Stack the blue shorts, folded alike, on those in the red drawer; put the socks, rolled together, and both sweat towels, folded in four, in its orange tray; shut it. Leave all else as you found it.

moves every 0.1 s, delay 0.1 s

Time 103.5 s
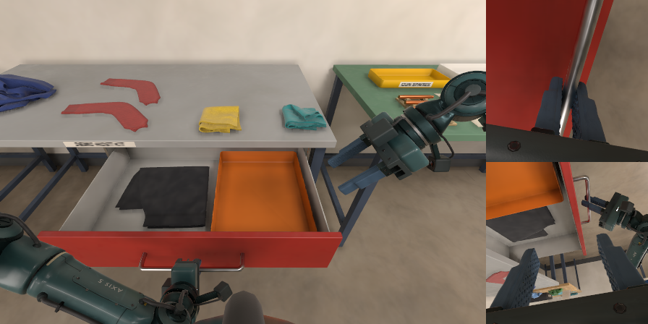C541 R541580329433574500500500400060e623546269 L466646316500564577500577436012e402577290 E500541

L497500493
L497500493
L497500493
L497500493
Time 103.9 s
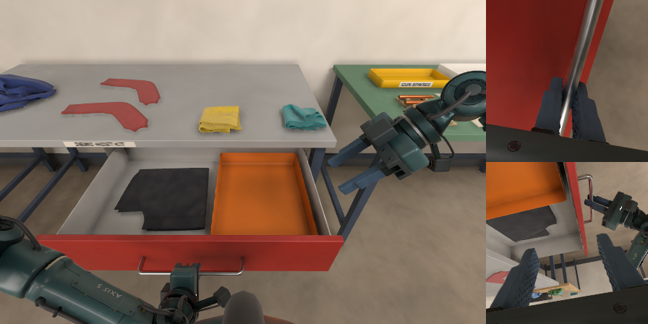C541 R541580329433574500500500400060e623546269 L466646314500564577500577436012e402578290 E500541

L497500493
L497500493
L497500493
L497500493
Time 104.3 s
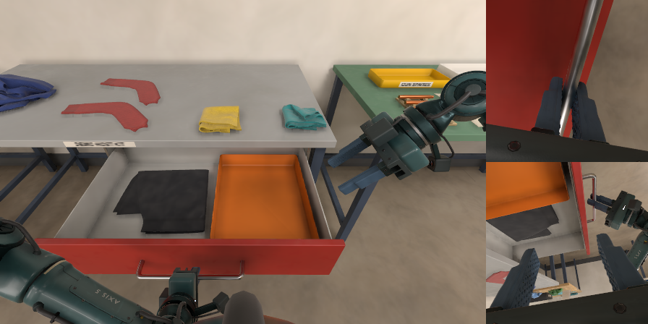C541 R541580329433574500500500400060e623546269 L466646311500564577500577436012e402579289 E500541

L497500493
L497500493
L497500493
L497500493
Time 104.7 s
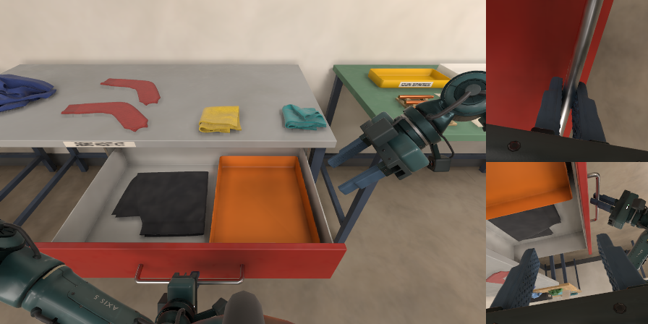C541 R541580329433574500500500400060e623546269 L466646309500564577500577436012e402580289 E500541

L497500493
L497500493
L497500493
L497500493e496504494
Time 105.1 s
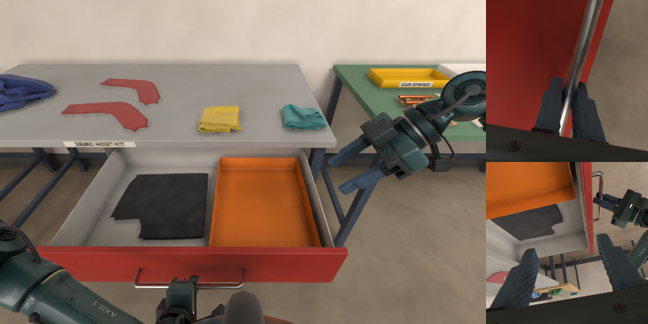C541 R541580329433574500500500400060e623546269 L466646306500564577500577436012e402581288 E500541

L497500493e496505493
L498500493e496504494
L498500494e497504495
L498500494e497504495
